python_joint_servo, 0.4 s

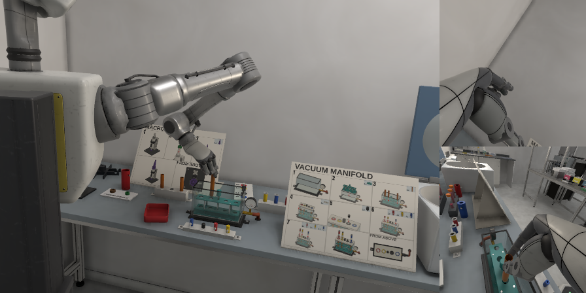R joints 92 75 -117 109 -97 95 26, 444 -473 982, 23 -38 -90, -85 -53 1, 3, tips 16 36 135, 17 64 136, 7 47 75, -11 44 67. L joints 24 36 -31 135 -12 -49 117, 599 100 1222, 54 -83 -16, -81 -45 -38, 104, tips 9 10 133, 25 -112 135, 7 -113 135, -11 -113 131. Torso joints 775. Base. Camera -732 -347 1416, 96 -12 -27, -10 -99 7
right.servo_j([1.605, 1.306, -2.050, 1.894, -1.685, 1.663, 0.448])
right.gripper.move(0.003)
right.move_thumb(0.016, 0.036, 0.135)
right.move_index(0.017, 0.064, 0.136)
right.move_middle(0.007, 0.047, 0.075)
right.move_ring(-0.011, 0.044, 0.067)
left.servo_j([0.416, 0.635, -0.547, 2.353, -0.210, -0.847, 2.049])
left.gripper.move(0.104)
left.move_thumb(0.009, 0.010, 0.133)
left.move_index(0.025, -0.112, 0.135)
left.move_middle(0.007, -0.113, 0.135)
left.move_ring(-0.011, -0.113, 0.131)
torso.move(0.775)
base.move(0.000, 0.000, 0.000)

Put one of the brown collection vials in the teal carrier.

right.servo_j([1.584, 1.270, -2.061, 1.875, -1.685, 1.657, 0.463])
right.gripper.move(0.000)
right.move_thumb(0.017, 0.041, 0.134)
right.move_index(0.018, 0.059, 0.135)
left.servo_j([0.418, 0.636, -0.547, 2.354, -0.208, -0.849, 2.049])
